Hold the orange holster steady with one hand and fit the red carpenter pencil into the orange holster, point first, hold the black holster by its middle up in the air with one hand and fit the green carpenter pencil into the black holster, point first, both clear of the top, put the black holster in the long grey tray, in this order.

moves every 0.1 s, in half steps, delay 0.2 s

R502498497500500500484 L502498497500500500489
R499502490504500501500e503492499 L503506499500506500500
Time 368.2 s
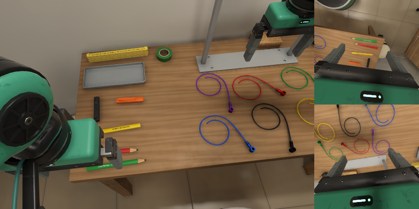C560 R569592338500600501400500491110e654565317 L467583271500600500401500490110e435534184

R494506477509500501474e508480498 L503518502500514500485
R486512457518500502500e512458496 L504538508500530500500
R477522434527500503484e511456495 L503560514500546500489
R470528415534500503500 L503578517500558500500
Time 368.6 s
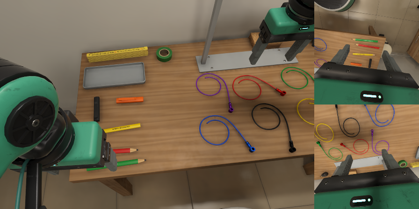C560 R567593335500600505400500491078e655563317 L467585272500600500400500497087e434536185

R467532406538500504500 L504584519503564499489
R466530403538500504500 L506588521503568499500
R468530404538500504500 L506588521502568501495
R469526410535500504500 L507586522502566501500
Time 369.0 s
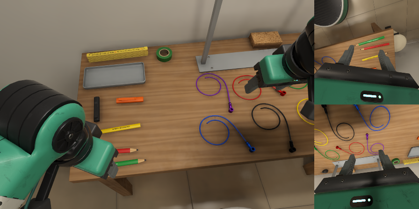C560 R560600317497595531400500491062e654556316 L467603276500600500408500540065e430547190

R469526414535500504497e415450484 L507582526502566501500
R473522425531500504500e414448478 L507572536502566501500e492638548
R481516439523498501500e424450473 L509558547502564501500e506656559
R487512458516500501500e442454475 L515546560502562501500e517646572
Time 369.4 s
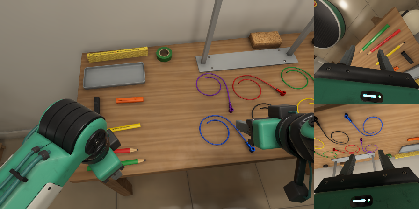C560 R554605300495585553400500491061e638550314 L468620281500600500435500576060e426564198

R496506478509500501500e465472484 L517536569502560501500
R501502488 L515526563501552503500
L512516547501536503500
R501498496500500500500 L507508526502520501500
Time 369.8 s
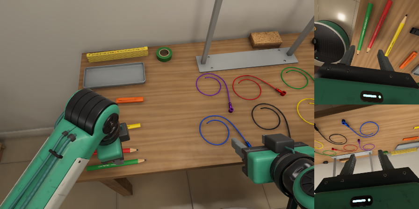C560 R550608291494577564400500490059e625541309 L471632295501600500481500598060e429594212

R501498496
L500498500500502500500
hold
hold
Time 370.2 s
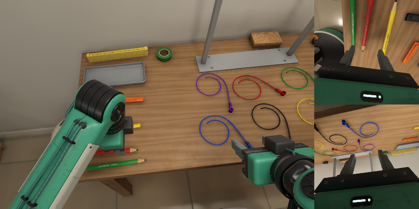C560 R550608290494577564400500490059e624540309 L471634300500600500494500600060e432601219

L503498499502500501500
hold
R502496497
hold
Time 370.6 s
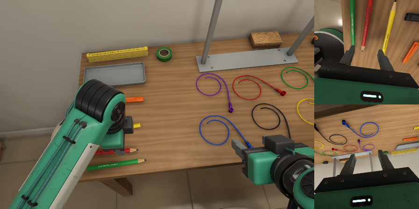C560 R550608290494577564400500490059e624541309 L471634300500600500494500600060e432601219

R504498498
R504498498
hold
L501498498500500500480
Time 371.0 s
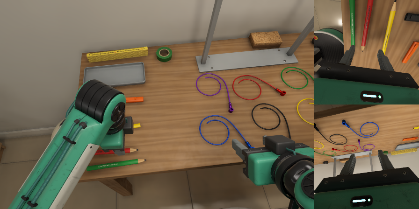C560 R551608290494577564401500490059e624540309 L471634300500600500494500600060e432601219

L501504496
L497514493500500500485
L494528491
L492540490
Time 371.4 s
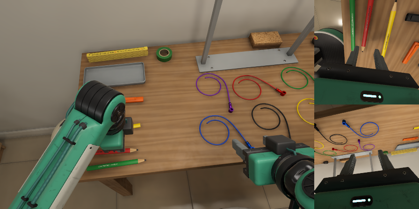C560 R551608290494577564401500490059e625540309 L471635300500600500494500600040e432601219

L494544491
L496540492
L498534496
L501526498
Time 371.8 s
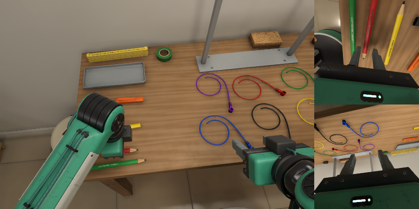C560 R551608290494577564401500490059e625540309 L469644298500600500494500600030e431600215

L501518498
L501510498
L501504498
hold
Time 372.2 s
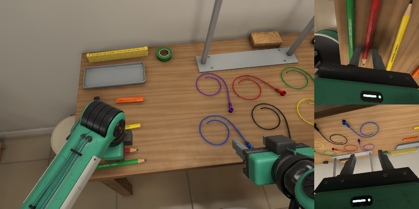C560 R551608290494577564401500490059e625540309 L469650298500600500494500600030e432601214

L503500499500500500470
hold
hold
hold
hold
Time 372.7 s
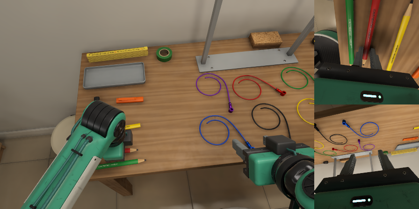C560 R551608290494577564401500490059e625540309 L469650298500600500494500600013e432602214

hold
R496498495 L504488498
R491500492 L507476500501496498500
R489500488 L524456504500486500500
R492498487 L545444508500474500500
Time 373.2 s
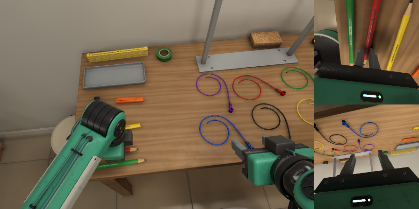C560 R550608290494577564400500490059e624540309 L469649298500600500494500600013e432602214

R497498493 L573442517500458500500e519526565
L593446523500444500500e520506585
L605450527500438500500e521488598
L610456526500434500500e525476603
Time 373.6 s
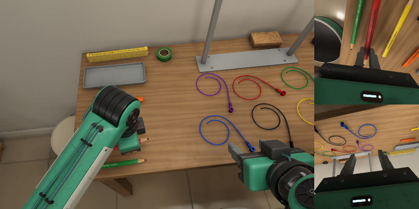C560 R548608288494577564400500490059e621541308 L481638301500600500470500595013e434605222

L611460524500432500500e529470604
L610460526500432500500e534458604
L610460526499432497500e539446603
L612462527501434498500e544440599
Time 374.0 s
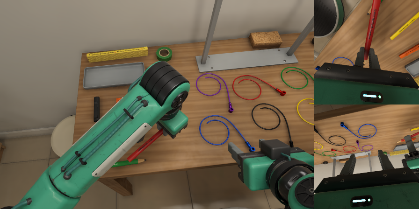C560 R548608288494577564400500490059e621541308 L504629307499600500428499570013e439600244

L610468526501434498500e552436595
L606476525500434500500e558446589
L595488523501440498500e561476574
L585498521501448498500e560490562
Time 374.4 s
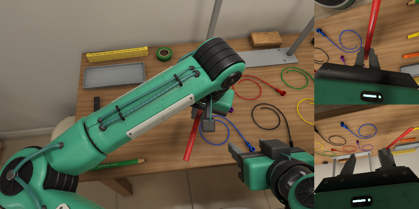C560 R548608288494577564400500490059e621540308 L528622314499600500404499527013e449588266

L563502513501462498500e542480542
L542502509501476498500e530486527
L521498504501488498500e516496513
hold
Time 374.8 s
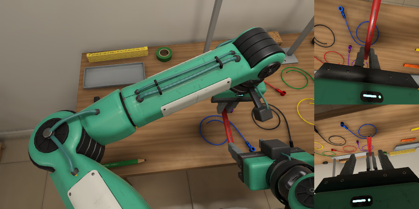C560 R548608288494577564400500490059e621541308 L543622318499600500400499493013e461582280

hold
L502498497500500500500
hold
R503500499500500500479
R503506502
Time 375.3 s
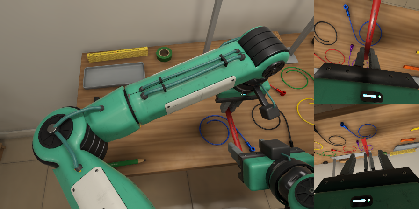C560 R548608288494577564400500490059e621541308 L545622318500600500401500490013e462581281

R504516505502502501483
R505530511
R507540514502502501500
R506542516
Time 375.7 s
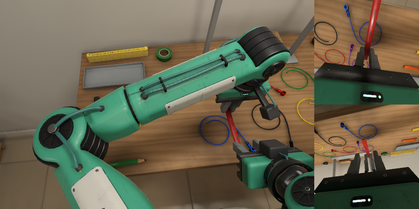C560 R548610289494576564400500491034e621542308 L545622318500600500400500490013e462581281

R504536512
R502522508 L501498498
R502512504
hold
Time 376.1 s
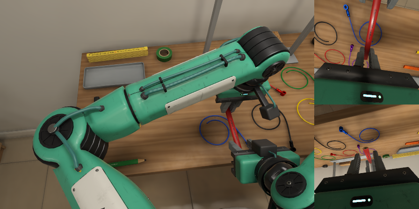C560 R549619293494576565400500492034e621546310 L545622318500600500400500490013e462581281

R501500498
R501498498500500500466
hold
hold
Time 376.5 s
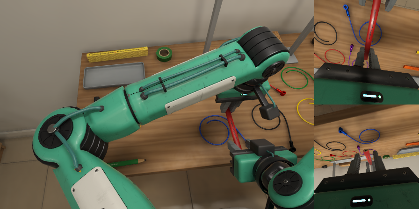C560 R549620293494576565400500491033e621547310 L545622318500600500400500490013e462581281

hold
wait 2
L501498498500500500527
hold
hold
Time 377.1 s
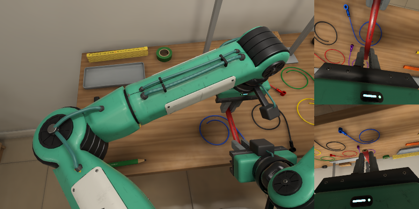C560 R549620293494576565400500491013e621547310 L545622318500600500401500490015e462582281

hold
L501492498
L501480498
L496460499499506502520
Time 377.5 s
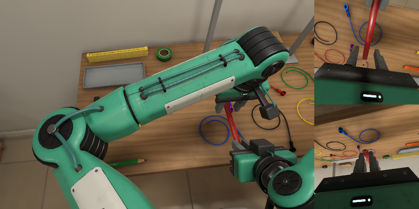C560 R549620293494576565400500492013e621547310 L545622318500600500401500490040e462582281

L485440504499514502500e488450497
R494498506 L459440514502526501500e475440481
R482498519500496500500 L431458524500544500500e458464465
R461500541500488500500 L411490529500558500500
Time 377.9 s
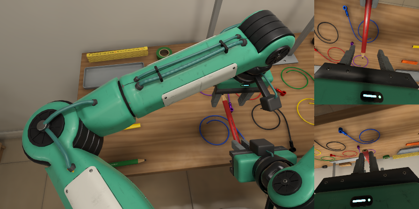C560 R549621293494576565400500491013e621547310 L542613319500600500400500497060e461576281

R440502568499480502500 L401526533500566500500
R425496587499478502500 L398540538500570500500
R420498591499476502500 L395550538499570502500
R426496583499476502500 L395552538499570502500e467516456
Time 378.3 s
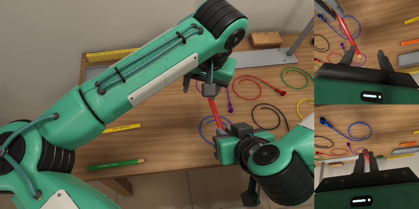C560 R538621305488576563402500482013e622548310 L522613326501600500408500540060e452573271

R440496568502480501500 L396552536502570501500e472512459
R461496544502486501500 L400550534502570501500e477512466
R482498519 L400546534502568501500
R497498505 L406538533502564501500
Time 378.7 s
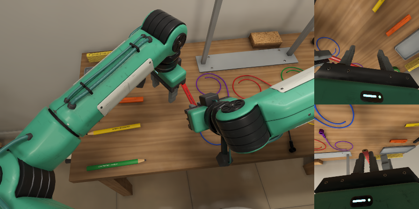C560 R524621322479577561406501467013e621550310 L499625334500600500440500580060e444577261

R500498500 L411532532502560501500
L427524526502548501500
L452514518502534501500
L474506509502520501500
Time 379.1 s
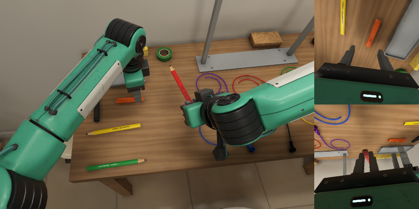C560 R522621323478577560406500465013e620550310 L478634341501600500482500598060e441579256

L491500503
hold
hold
hold
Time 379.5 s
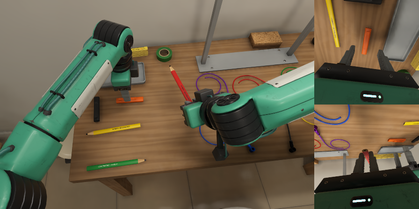C560 R522621323478577560406500465013e620550310 L473635343500600500494500600060e440580255

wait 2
L507496497
hold
L504496498
L501496498
hold
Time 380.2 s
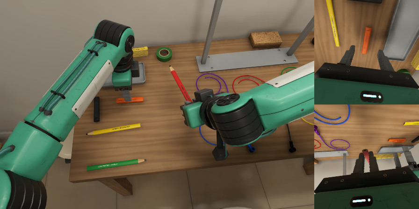C560 R522621323478577560406500466013e620550310 L473635343500600501494499600060e440580256

L501498498500500500484
L501504498
L501514498499500502484
L501528498
L501540498
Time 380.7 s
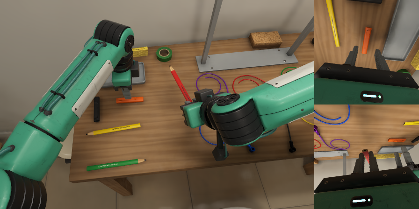C560 R522621323478577560406500466013e620550310 L473635343500600501494499600044e441580256

L499544497
L499542497
L501534498500500500500
L501526498
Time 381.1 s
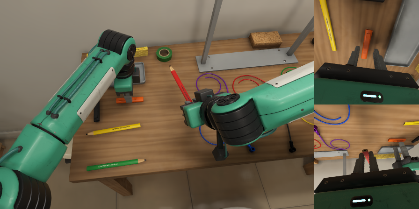C560 R522621323478577560406500466013e620550310 L473644342500600500494500600036e441583256

L501516498
L501508498
hold
hold
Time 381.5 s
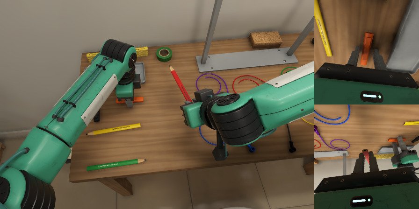C560 R522621323478577560406500465013e620550310 L473650343500600500494500600036e442585256

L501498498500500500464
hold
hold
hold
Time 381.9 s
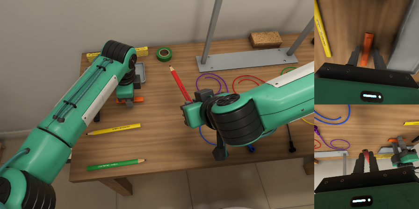C560 R522621323478577560406500465013e620550310 L472651343500600500494500600033e442586256

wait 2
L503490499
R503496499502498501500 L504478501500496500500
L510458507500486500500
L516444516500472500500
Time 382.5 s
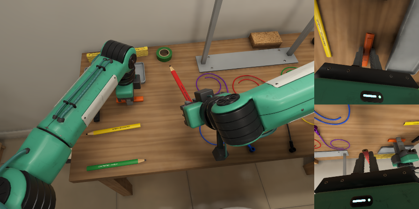C560 R522621323478577560406500466013e620550310 L472650343500600500494500600018e442586256

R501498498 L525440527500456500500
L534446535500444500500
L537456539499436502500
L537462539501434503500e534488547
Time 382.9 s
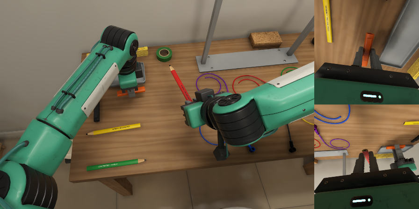C560 R522620323477576561406500465013e621550310 L476640346500600500474500597019e443583260

L537466539502434501500e535490545
L537466539502434501500e536488543
L538466540500434500500
L538466540500434500500
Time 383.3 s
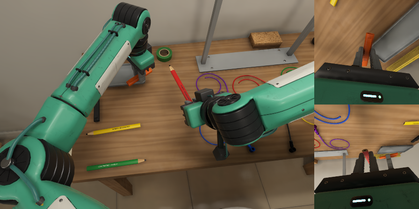C560 R522620323477576561406500465013e620550310 L483632355500600499432500573018e450581269

L538466540503434499500
L539468538502432501500
L538476537502432501500
L537484539502434501500
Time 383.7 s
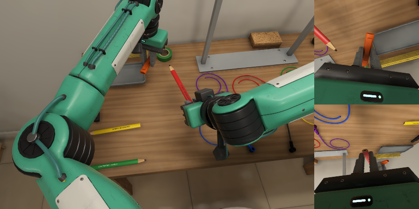C560 R522620323477576561406500465013e620550310 L490626363500600499407501538018e458578278

L535492533500440500500
L533498522500448500500e539498528
L527502503502462501500e517500511
L519500489503478499500e500504500
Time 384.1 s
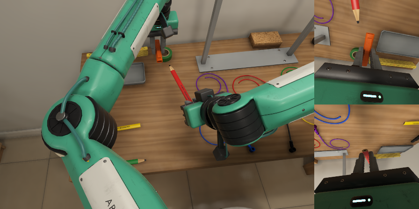C560 R522620323477576561406500465013e620550310 L498622373500600499401500484018e468578286

L512500482501490498500e493504496
L508498484e495500497
Le502502501
hold
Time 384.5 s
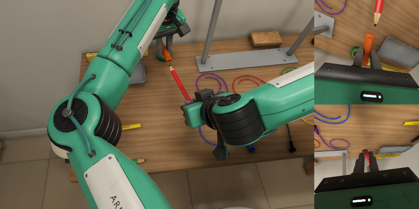C560 R522620323477576561406500465013e620550310 L502623372500600500406500465018e469578286

hold
hold
hold
hold
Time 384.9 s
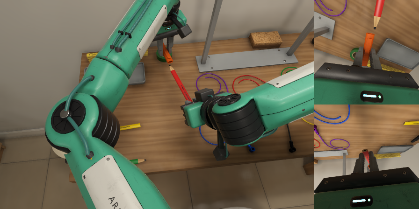C560 R522620323477576561406500465013e620550310 L503623371501600500406500465018e468578286

R503496499
R502496501
R502496504500502500500
R503496507
R501496510500502500500
R498496513
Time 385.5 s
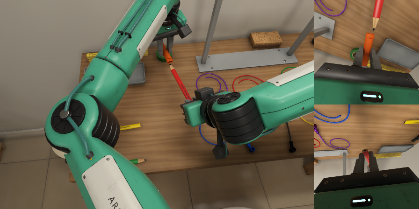C560 R522620324478576561406500465013e620550310 L503623371501600500406501465018e468578286

R496498517
R496498521
R493498524
R490496529
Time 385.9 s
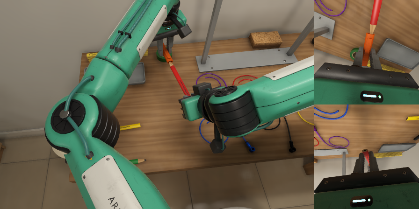C560 R521620328478576561406500466013e620550310 L503623371501600500406501465018e468578286

R488496535
R486498543
R484498545
R484498545
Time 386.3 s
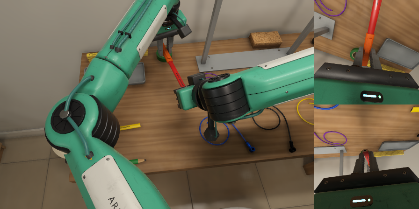C560 R518620335478577561406500466013e619552310 L503623371501600500406501465018e468578286

R487498537
R490498529
R493496522
R496496517
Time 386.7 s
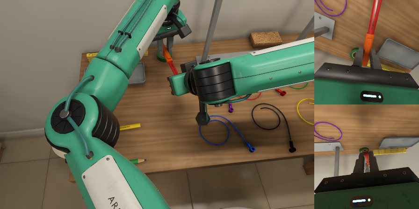C560 R515620344478577561406500466013e617554310 L503623371501600500406500465018e468578286

R498496511
hold
R501496506
hold
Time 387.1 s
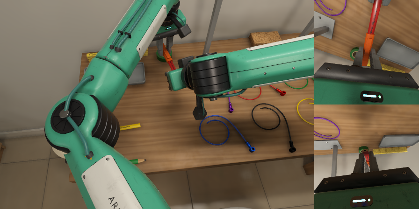C560 R514620347478577560406500466013e616555310 L503623371500600500406500465018e468578286

hold
R502498501
R503498499502502501517
R504496498
R503496499 L503498495
hold
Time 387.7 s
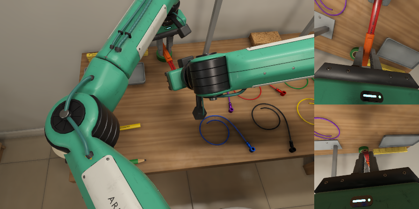C560 R514620347479577560406500466013e616555310 L503623371500600500406500465018e468578286

R502496497
R503488495 L502498501
R505478489500498500514
R512468479500492500500
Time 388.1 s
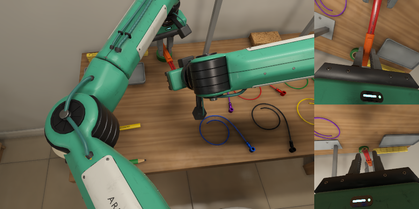C560 R514620347479576561406500467030e616555310 L503623371501600500406501465018e468578286

R521462468500484500517 L499496497499502502500
R533460455500470500500 L498500492496510499500
R541462443502456501500 L494504487489522498500
R543472440500448500500 L488508478487536498500
